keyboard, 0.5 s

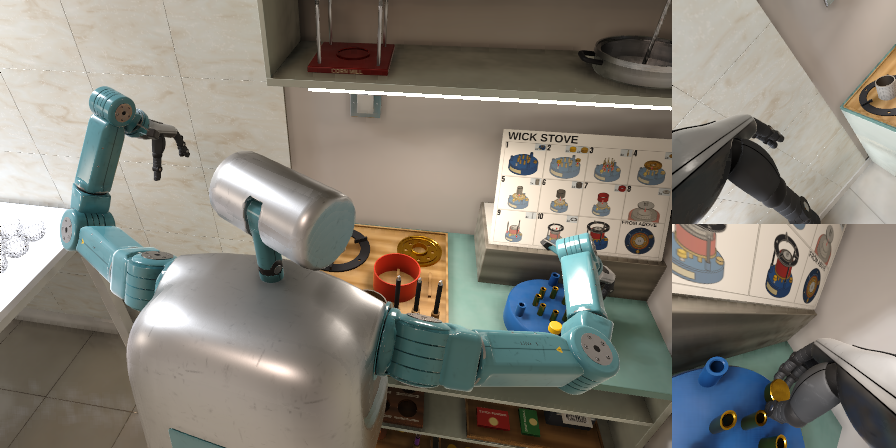R 599 857 769, 0 100 0, 97 0 24, 26, tips 15 26 124, 24 67 125, 6 67 125. L -425 583 989, 0 100 0, -32 0 -95, 96, tips 15 12 123, 21 -106 124, 4 -106 125. Base. Camera 940, -1 62 78, 100 2 0

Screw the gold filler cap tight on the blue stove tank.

R> w1 q16 z8 thumb 0 -16 3 index 1 11 2 middle 0 10 2
